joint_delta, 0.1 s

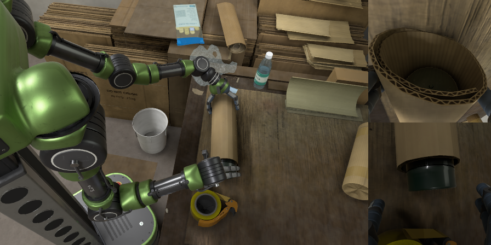R joints 24 -9 118 22 -113 11, 462 -311 810, 62 -1 -78, 64 -56 52, 126, tips 0 -75 146, 12 74 147, -12 74 147. L joints -13 38 44 58 -48 129, 703 -62 781, -2 -46 -89, 72 -63 30, 108, tips 0 63 145, 12 -61 146, -12 -62 146. Torso joints 580. Camera 78 -581 1781, 35 46 -82, 81 -59 2

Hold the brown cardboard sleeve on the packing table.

R500500500500500500500 L499500497501502498485t500494502i500504502m500505502
